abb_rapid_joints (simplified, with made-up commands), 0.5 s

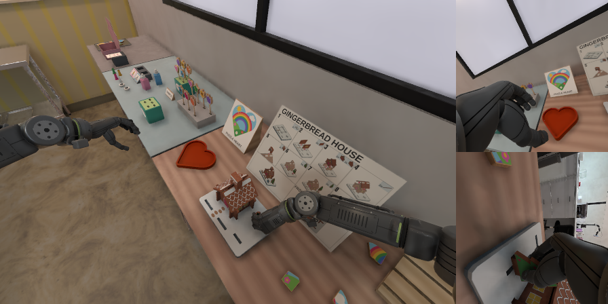R joints 51 44 -90 94 104 -37 -127, 434 -74 49, 49 38 -78, -74 66 -14, 3, tips 12 30 105, 18 46 106, 3 45 105, -11 41 102, -23 41 92. L joints 81 83 -92 102 114 -24 -12, 541 342 300, 22 -38 -90, -91 25 -32, 45, tips 12 -10 104, 18 -68 106, 4 -68 105, -10 -69 102, -23 -70 92. Torso joints 892. Base. Camera 134 8 702, 69 6 -72, 9 -100 0
T_ROB_R: MoveAbsJ [51.3,43.8,-89.9,93.6,104.0,-37.2,-127.2], v10, fine, tool0;
T_ROB_R: g_MoveTo 3.1;
T_ROB_R: Set_thumb [12.5,29.6,104.7];
T_ROB_R: Set_index [17.8,45.9,106.0];
T_ROB_R: Set_middle [3.0,44.7,104.7];
T_ROB_R: Set_ring [-11.5,41.5,102.4];
T_ROB_R: Set_little [-22.8,40.9,91.8];
T_ROB_L: MoveAbsJ [80.8,82.7,-91.7,101.8,113.7,-24.2,-12.1], v10, fine, tool0;
T_ROB_L: g_MoveTo 45.0;
T_ROB_L: Set_thumb [12.4,-10.3,104.5];
T_ROB_L: Set_index [17.9,-67.9,105.7];
T_ROB_L: Set_middle [3.5,-67.8,105.5];
T_ROB_L: Set_ring [-10.5,-68.5,102.0];
T_ROB_L: Set_little [-22.8,-70.3,91.6];
Set_torso [891.5];
Set_base [0.0,0.0,0.0];

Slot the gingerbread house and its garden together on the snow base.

T_ROB_R: MoveAbsJ [50.3,43.2,-89.6,92.1,104.5,-37.1,-128.7], v20, fine, tool0;
T_ROB_R: g_MoveTo 0.0;
T_ROB_R: Set_thumb [12.2,43.6,99.7];
T_ROB_R: Set_index [16.9,35.6,101.9];
T_ROB_R: Set_middle [3.3,42.8,103.3];
T_ROB_R: Set_ring [-10.8,39.0,101.2];
T_ROB_R: Set_little [-22.6,41.4,91.8];
T_ROB_L: MoveAbsJ [80.8,82.6,-91.7,101.7,113.8,-24.2,-12.1], v10, fine, tool0;
T_ROB_L: Set_thumb [12.5,-10.4,104.5];
T_ROB_L: Set_index [17.9,-67.3,105.4];
T_ROB_L: Set_middle [3.6,-67.5,105.4];
T_ROB_L: Set_ring [-10.6,-68.1,102.0];
T_ROB_L: Set_little [-22.6,-70.0,91.4];
